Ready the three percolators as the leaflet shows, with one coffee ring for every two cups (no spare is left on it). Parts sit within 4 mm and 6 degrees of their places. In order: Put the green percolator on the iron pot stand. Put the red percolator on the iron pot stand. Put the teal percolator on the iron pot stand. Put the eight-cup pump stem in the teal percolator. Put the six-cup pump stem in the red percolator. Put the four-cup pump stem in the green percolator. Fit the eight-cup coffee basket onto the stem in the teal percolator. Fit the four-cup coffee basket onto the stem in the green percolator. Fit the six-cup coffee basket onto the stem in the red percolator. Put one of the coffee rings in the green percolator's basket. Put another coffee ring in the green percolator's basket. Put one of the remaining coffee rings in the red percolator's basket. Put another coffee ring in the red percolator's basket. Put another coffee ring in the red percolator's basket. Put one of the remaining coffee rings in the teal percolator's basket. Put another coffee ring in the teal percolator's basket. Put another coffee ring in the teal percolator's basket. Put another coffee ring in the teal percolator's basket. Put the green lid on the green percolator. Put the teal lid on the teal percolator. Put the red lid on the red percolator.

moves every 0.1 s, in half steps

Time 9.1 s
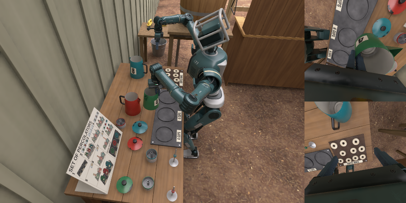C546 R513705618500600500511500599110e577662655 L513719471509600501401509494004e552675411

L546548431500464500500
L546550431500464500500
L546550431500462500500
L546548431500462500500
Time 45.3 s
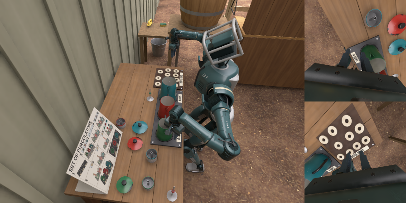C546 R548724608501600500549499587027e616692627 L532732397500600500427500569032e594697359

L496510390498490499500e540532502
L496510390498490499500
L497510393497490501500
L497510388497490501500
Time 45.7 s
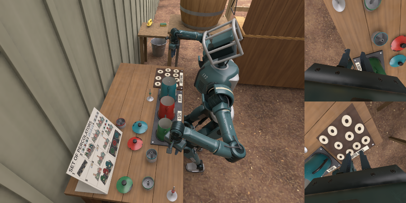C546 R547724608501600501549499587027e616692627 L532735374500600500422500563032e602702359

L497510388498490499500
L497510388498490499500
L495510392497490501500
L495508392497490501500
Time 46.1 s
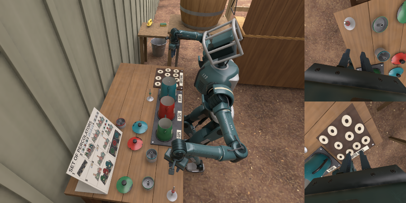C546 R548724608501600501549499587027e616692627 L531737350500600500418500557032e603701359

L497508399498490499500
L497506419498492499500
L495504444497494501500
L496502468
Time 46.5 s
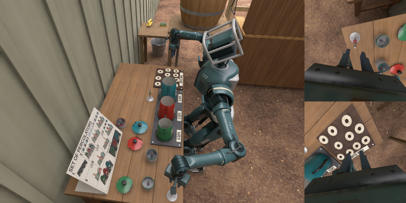C546 R548724607501600501549499587027e616692627 L531738333500600500414500552032e600699359

hold
hold
hold
hold
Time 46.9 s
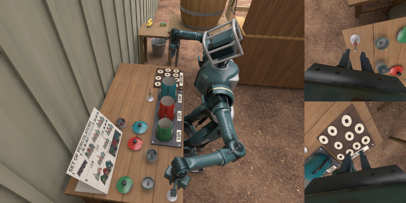C546 R548724608501600501549499587027e616692627 L531739332500600500414500551032e599698359

L500516500
L500534500
L500548500e508508501
L497552501500500500468e504510502
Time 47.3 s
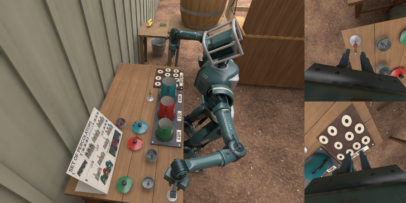C546 R548724608501600501549499587027e616692627 L531745332500600499414501551032e600699359

L497544501
L500530500
L503516499
L500504500
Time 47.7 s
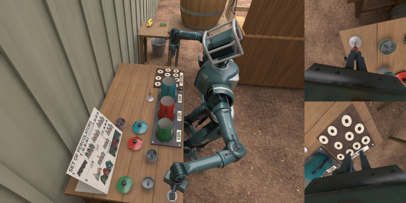C546 R547724608501600501549499587027e616691627 L531752332500600499414501551008e601700359

hold
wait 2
L500500500
L500486504
L499468513
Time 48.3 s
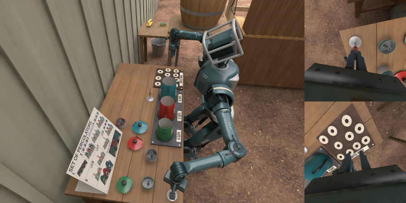C546 R547724607501600501549499587027e616692627 L531750333500600499414501551007e601700359

L499458534500504500500
L499454558500506500500
L499452580500508500500
L499452591500510500500e502508501
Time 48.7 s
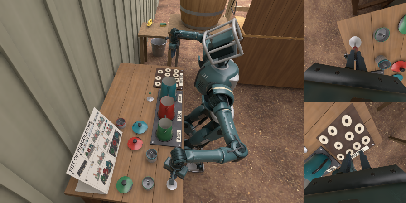C546 R548724608501600501549499587027e616691627 L531741344500600499416500555007e603700359

L498452597501510498500e496506500
L498452599503510499500e487498499
L498452599503510499500e481492499
L498452599503510499500
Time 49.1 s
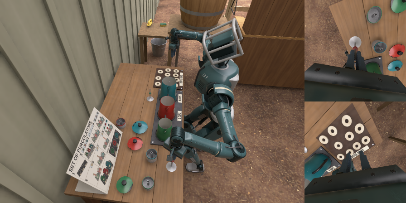C546 R547724608501600501549499587027e616691627 L530729368500600499421501562007e601700359

L498450599500510500500
L498452599500510500500
L498450599503510499500
L498450599503510499500
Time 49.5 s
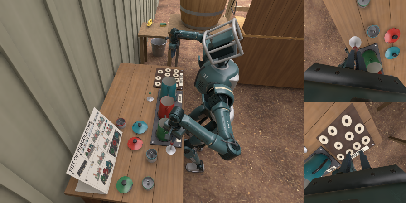C546 R548724608501600501549499587027e616691627 L530719388500600499426501567007e593695359

L499454601500510500500
L498456603500510500500
L498460603503512499500
L498464603503512499500
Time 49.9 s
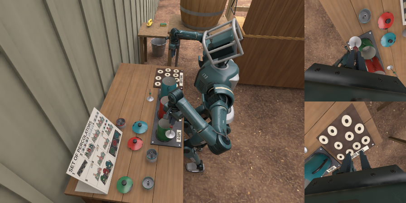C546 R548724608501600501549499587027e616691627 L530711408500600499431501572007e580686361

L497468605503512499500e431442530
L496474607502510501500
L498478610502510501500
L498484610501510498500
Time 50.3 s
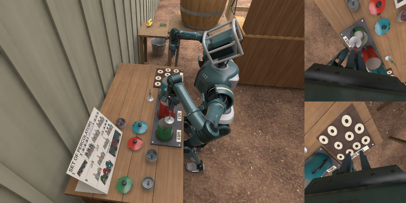C546 R548724608501600501549499587027e616692627 L530704433500600499438501578007e564674369

L498490610501510498500
L497494611502510501500e433450567
L497496611502510501500e436452575
L497498611502510501500e440458581
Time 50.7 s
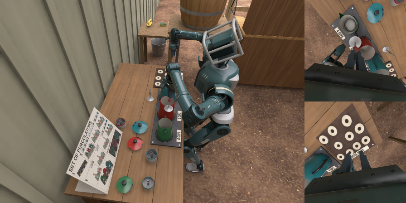C546 R548724608501600501549499587027e616692627 L529703457500600498444502583007e549663384

L498500610502512501500e444464587
L497500605503512499500e451470586
L498500584503508499500
L497500559502506501500
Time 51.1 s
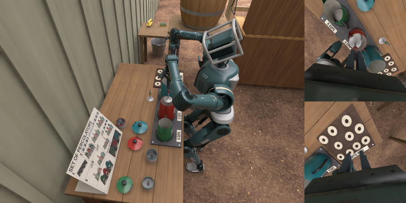C546 R547724608501600501549499587027e616692627 L529703476500600499450501586007e539657401

L498500530
hold
hold
hold
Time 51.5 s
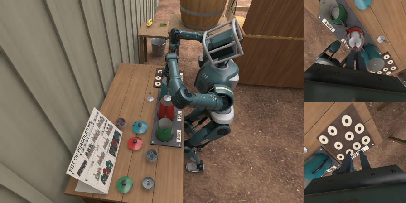C546 R548724607501600501549499587027e616692627 L529703479500600499450500587007e538656405

L499518502
L499540502
L500564500
L500580500e486528496
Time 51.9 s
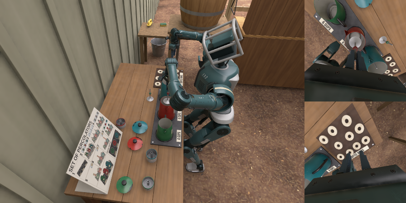C546 R548724608501600501549499587027e616692627 L529713479500600499450501587007e536659404

L500590500e486532498
L500596500e483538499
L500594500e482540501
L500584500
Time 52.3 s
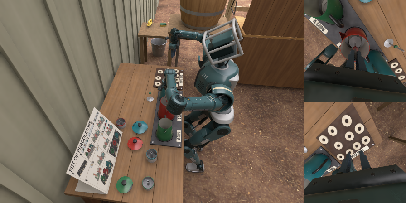C546 R547724608501600501549499587027e616692627 L529734479500600499450501587007e532667405

L502568501
L500546500
L500534500
L500528500
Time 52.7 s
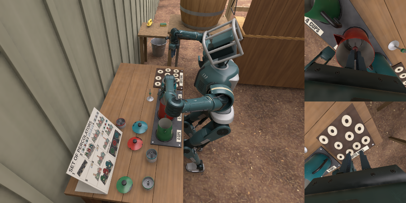C546 R548724608501600501549499587027e616692627 L529744479500600499450501587007e530673406

L500526500
L500524500
L500514500
hold
